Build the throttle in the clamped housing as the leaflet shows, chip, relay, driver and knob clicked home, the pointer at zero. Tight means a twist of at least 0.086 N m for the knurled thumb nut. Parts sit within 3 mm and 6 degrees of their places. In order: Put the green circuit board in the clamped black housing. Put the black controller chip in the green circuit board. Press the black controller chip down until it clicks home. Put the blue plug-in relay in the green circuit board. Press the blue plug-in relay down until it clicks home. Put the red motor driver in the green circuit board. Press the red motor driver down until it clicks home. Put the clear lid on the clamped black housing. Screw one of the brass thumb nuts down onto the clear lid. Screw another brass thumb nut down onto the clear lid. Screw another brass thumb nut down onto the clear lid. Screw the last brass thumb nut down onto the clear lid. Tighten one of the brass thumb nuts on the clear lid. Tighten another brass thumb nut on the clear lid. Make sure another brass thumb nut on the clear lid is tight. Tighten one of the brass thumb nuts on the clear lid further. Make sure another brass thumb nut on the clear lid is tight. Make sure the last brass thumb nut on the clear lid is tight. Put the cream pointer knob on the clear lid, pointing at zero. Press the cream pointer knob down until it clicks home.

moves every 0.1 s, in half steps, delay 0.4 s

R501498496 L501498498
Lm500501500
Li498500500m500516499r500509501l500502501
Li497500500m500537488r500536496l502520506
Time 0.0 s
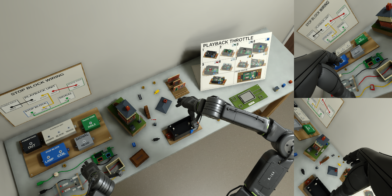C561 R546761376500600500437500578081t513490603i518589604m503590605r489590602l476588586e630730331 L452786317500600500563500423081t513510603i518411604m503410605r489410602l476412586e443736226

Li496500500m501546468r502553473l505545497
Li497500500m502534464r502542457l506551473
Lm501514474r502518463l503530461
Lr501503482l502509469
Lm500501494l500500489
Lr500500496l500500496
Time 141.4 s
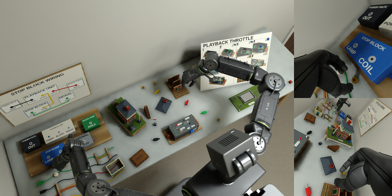C561 R558804437502600500401502484008t513525604i513554605m505536563r492534556l483533550e648766414 L400841342501600500591499541029t513482604i520440605m506440605r492466555l482467550e459767292

hold
hold
hold
Lt500496500i500506500m500505500
hold
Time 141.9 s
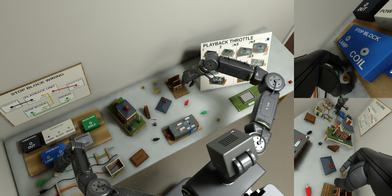C561 R558804437502600500401502484008t513525604i513554605m505536563r492534556l483533550e648765414 L399849342500600500591500541029t513482604i520440605m506440605r492466555l482467550e459773293

Lt500496500i500506500m500505500
Lt500497500i500506500m500505500
Lt500497500i500506500m500505500
Lt500497500i500506499m500505500
Lt500497500i500507499m500505500
Lt500496500m500505500
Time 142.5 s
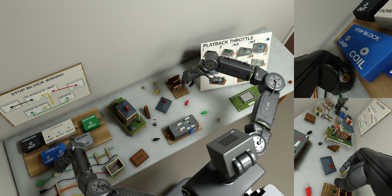C561 R558804437502600500401502484008t513525604i513554605m505536563r492534556l483533550e648765414 L399849342500600500591500541019t513478604i520446606m506445605r492466555l482467550e459773293

Lt500501500i499500500m500505500
Lt500497499i499501499m500501499
Lt501492498i499503499m499502498r500500499l500500499
Lt501488497i499505499m499503498r500500497l500500498
Lt500491498i499504499m500503499
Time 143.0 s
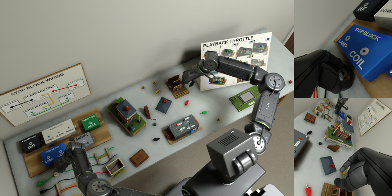C561 R558804437502600500401502484008t513525604i513554605m505536563r492534556l483533550e648765414 L399849342500600500591500541010t513475605i521453605m506452605r492466555l482467550e459773293

Li499505498l501500498
Lm500504498r500500498l501499498
Lr500500498
Lt500492498r500500498l500500498
Lt500491497r500500498l500500498
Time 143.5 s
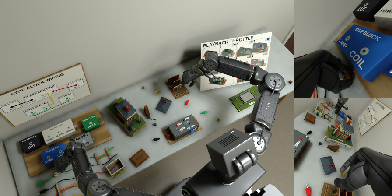C561 R558804437502600500401502484008t513525604i513554605m505536563r492534556l483533550e648765414 L400849342500600500591500541008t513474604i520453606m505452605r492466553l482467548e459773293

L503494499r500500498
L504478499r500499498l500499498
L510460501m500504498r500499498
L531448508499502502500t501490497i499505498
L556444516500506500500m500505498r500499499l500499499
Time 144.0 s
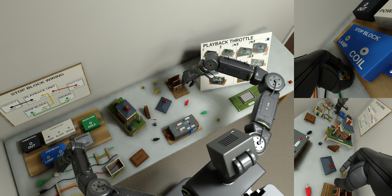C561 R558804437502600500401502484008t513525604i513554605m505536563r492534556l483533550e648765414 L400849342500600500591500541008t512474604i520454605m505452605r492466550l482467545e459773293

L586448528500510500500
L610454538500514500500t501489497i498506498e503458490
L628458546500518500500r499499499e506456502
L639462550500522500500e511448518
L645464552499524497500e516442528
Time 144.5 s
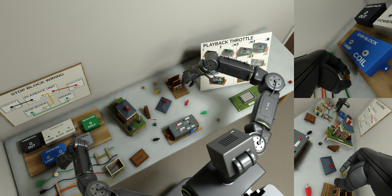C561 R558804436502600500401502484008t513525604i513554605m505536563r492534556l483533550e648765414 L405840344500600500592500539008t512474604i520454605m505452605r492465548l482465543e459768290

L648466550499524497500e523436545
L648466550499526497500e532426557
L646466550499526497500e541422566
L646466548499526497500e548426571
L646466548498528499500e561424577
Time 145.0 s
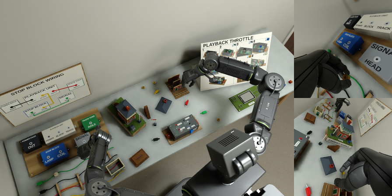C561 R558804437502600500401502484008t513525604i513554605m505536563r492534556l483533550e648765414 L429833353499600501596501527008t512473604i520453605m505452605r491464547l482465543e460758290

L646466550500528500500e564434576
L646466550500528500500e578432578
L646466550499528497500e579442574
L646468550499528497500e586448572
L646472550499528497500e588460571
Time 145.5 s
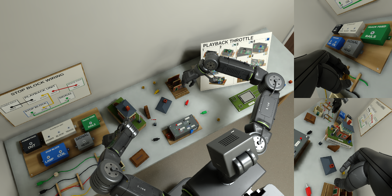C561 R558805437502600500401502484008t513525604i513554605m505536563r492534556l483533550e648765414 L463825366499600500600501506008t512473604i520453605m505452605r491464547l482465543e469742303

L648480550501528498500e590472572
L648492550501526498500e586488572
L646504550501524498500e579508574
L641516546499522497500e557540576
L631522545501520498500e537564573
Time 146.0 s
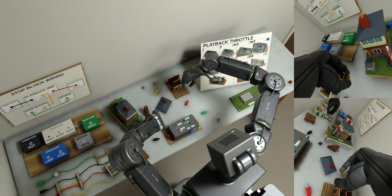C561 R558805437502600500401502484008t513525604i513554605m505536563r492534556l483533550e648765414 L493818377499600500599501486008t512473604i520453605m505452605r491464547l482465543e486730318

L614522537501516498500e534564564
L597520532501512498500e543548554
L579516524501510498500e546530540
L560512517e541518530
L537508510
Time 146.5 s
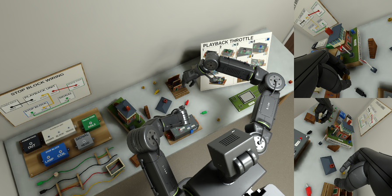C561 R559804437502600500401502484008t513525604i513554605m505536563r492534556l483533550e648765414 L522820387499600500595501470008t512473604i520453605m505452605r491464547l482465543e501733334

L518502504503502499500
L504500499
hold
hold
hold
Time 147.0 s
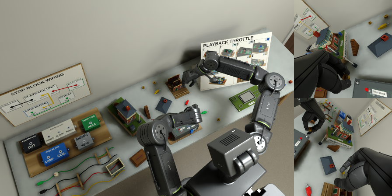C561 R559804437502600500401502484008t513525604i513554605m505536563r492534556l483533550e648765414 L536823392499600500594500465008t512473604i520453605m505452605r491464547l482465543e509739342

hold
hold
L497498495
hold
hold
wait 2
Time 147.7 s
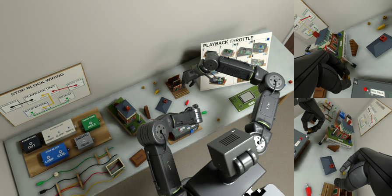C561 R558804437502600500401502484008t513525604i513554605m505536563r492534556l483533550e648765414 L536823392500600500594500465008t512473604i520453605m505452605r491464547l482465543e509739342

L501512498
L500524500
L502534501e499532515
L502534501e498534514
L501524498
L501512498
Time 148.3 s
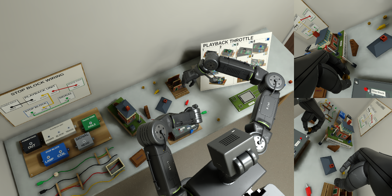C561 R558804437502600500401502484008t513525604i513554605m505536563r492534556l483533550e648765414 L536823392500600500594500465008t512473604i520453605m505452605r491464547l482465543e509740342

hold
hold
hold
L499500497498500499500
L501502496
